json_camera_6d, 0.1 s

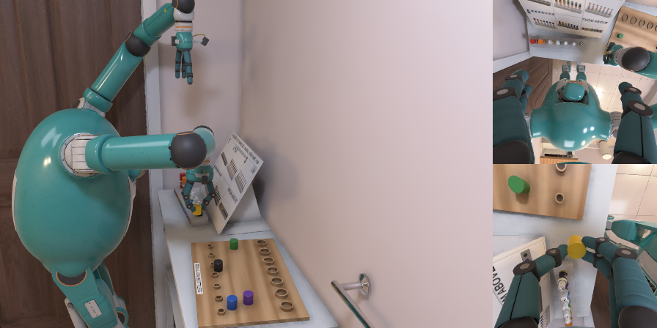R -159 138 1445, -9 95 29, -94 1 -35, 16, tips 0 -17 145, 12 18 146, -12 16 146. L -207 -294 1485, -2 95 32, 33 31 -89, 126, tips 0 75 145, 12 -74 147, -12 -74 147. Base. Camera 723, 3 -95 -32
{"right": {"position": [-0.159, 0.138, 1.445], "rotation": [0.338, 0.306, -0.890, -0.936, 0.015, -0.351], "gripper": 0.016, "thumb": [0.000, -0.017, 0.145], "index": [0.012, 0.018, 0.146], "middle": [-0.012, 0.016, 0.146]}, "left": {"position": [-0.207, -0.294, 1.485], "rotation": [0.943, -0.085, 0.323, 0.333, 0.307, -0.892], "gripper": 0.126, "thumb": [0.000, 0.075, 0.145], "index": [0.012, -0.074, 0.147], "middle": [-0.012, -0.074, 0.147]}, "base": [0.000, 0.000, 0.000]}

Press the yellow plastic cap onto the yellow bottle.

{"right": {"position": [-0.174, 0.117, 1.507], "rotation": [0.338, 0.309, -0.889, -0.937, 0.018, -0.350], "gripper": 0.001, "thumb": [0.000, 0.004, 0.135], "index": [0.012, 0.000, 0.139], "middle": [-0.012, 0.001, 0.140]}, "left": {"position": [-0.207, -0.294, 1.485], "rotation": [0.943, -0.085, 0.322, 0.333, 0.306, -0.892], "gripper": 0.126, "thumb": [0.000, 0.075, 0.145], "index": [0.012, -0.074, 0.147], "middle": [-0.012, -0.074, 0.147]}, "base": [0.000, 0.000, 0.000]}
